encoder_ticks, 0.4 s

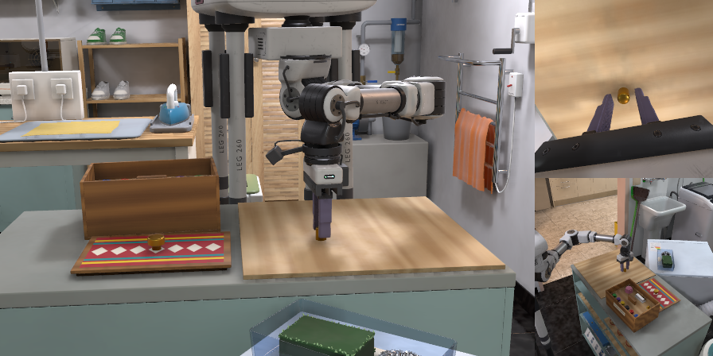R joints -31 94 86 93 86 94 35, 765 -144 31, -1 0 -100, -99 12 1, 36. Torso joints 561. Base. Camera 1835 -526 390, -94 25 -23, 26 97 -2
1692,3113,3031,3103,3024,3112,2449,36,561,0,0,2048

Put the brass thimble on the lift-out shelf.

1692,3111,3033,3103,3026,3111,2449,0,561,0,0,2048
